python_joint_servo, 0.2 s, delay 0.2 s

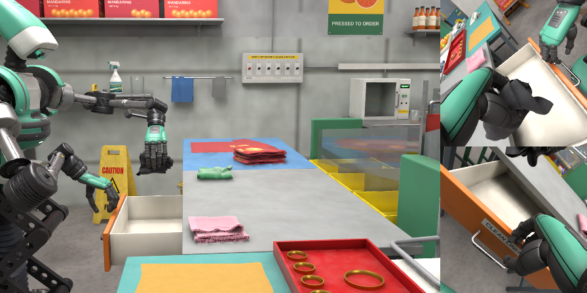R joints 45 38 -90 136 -4 -92 81, 299 -12 784, 7 1 -100, 98 18 7, 27, tips 15 27 124, 21 67 125, 4 72 125, -13 67 121, -28 68 109. L joints 79 53 -76 105 105 -64 -46, 452 100 906, -1 -1 -100, 1 100 -1, 21, tips 16 -27 125, 21 -63 126, 4 -63 125, -13 -57 122, -28 -58 110. Torso joints 235. Base. Camera 576 -1490 1240, 7 98 -17, 100 -7 0
right.servo_j([0.777, 0.655, -1.570, 2.382, -0.069, -1.613, 1.418])
right.gripper.move(0.027)
right.move_thumb(0.015, 0.027, 0.124)
right.move_index(0.021, 0.067, 0.125)
right.move_middle(0.004, 0.072, 0.125)
right.move_ring(-0.013, 0.067, 0.121)
right.move_little(-0.028, 0.068, 0.109)
left.servo_j([1.375, 0.933, -1.326, 1.833, 1.840, -1.118, -0.804])
left.gripper.move(0.021)
left.move_thumb(0.016, -0.027, 0.125)
left.move_index(0.021, -0.063, 0.126)
left.move_middle(0.004, -0.063, 0.125)
left.move_ring(-0.013, -0.057, 0.122)
left.move_little(-0.028, -0.058, 0.110)
torso.move(0.235)
base.move(0.000, 0.000, 0.000)

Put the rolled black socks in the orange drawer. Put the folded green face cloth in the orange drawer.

right.servo_j([0.919, 0.868, -1.339, 2.390, 0.351, -1.444, 1.236])
right.gripper.move(0.024)
right.move_index(0.021, 0.067, 0.126)
right.move_middle(0.004, 0.067, 0.125)
right.move_ring(-0.013, 0.066, 0.121)
left.servo_j([1.343, 0.776, -1.383, 1.771, 1.723, -1.032, -0.725])
left.gripper.move(0.006)
left.move_thumb(0.015, -0.030, 0.125)
left.move_index(0.021, -0.060, 0.125)
left.move_ring(-0.012, -0.057, 0.122)
left.move_little(-0.028, -0.059, 0.110)
